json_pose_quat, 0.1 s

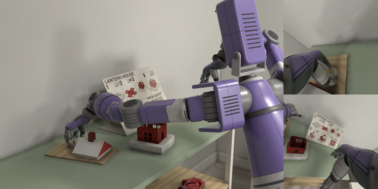R 355 -20 273, 0 0 -100, 100 0 0, 96, tips 15 -12 123, 21 106 124, 4 106 125, -13 107 122. L 636 522 26, -5 8 -100, -22 -97 -7, 18, tips 15 -24 124, 16 -70 125, 6 -44 69, -10 -40 61. Base. Camera -936 1061 725, 84 -47 -28, -50 -87 -1
{"right": {"position": [0.355, -0.020, 0.273], "rotation": [0.001, -0.707, -0.707, 0.000], "gripper": 0.096, "thumb": [0.015, -0.012, 0.123], "index": [0.021, 0.106, 0.124], "middle": [0.004, 0.106, 0.125], "ring": [-0.013, 0.107, 0.122]}, "left": {"position": [0.636, 0.522, 0.026], "rotation": [0.038, -0.993, 0.111, 0.031], "gripper": 0.018, "thumb": [0.015, -0.024, 0.124], "index": [0.016, -0.070, 0.125], "middle": [0.006, -0.044, 0.069], "ring": [-0.010, -0.040, 0.061]}, "base": [0.000, 0.000, 0.000]}

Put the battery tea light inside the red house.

{"left": {"position": [0.636, 0.522, 0.034], "gripper": 0.003, "thumb": [0.016, -0.038, 0.121], "index": [0.017, -0.056, 0.122], "middle": [0.006, -0.044, 0.067], "ring": [-0.010, -0.040, 0.059]}}
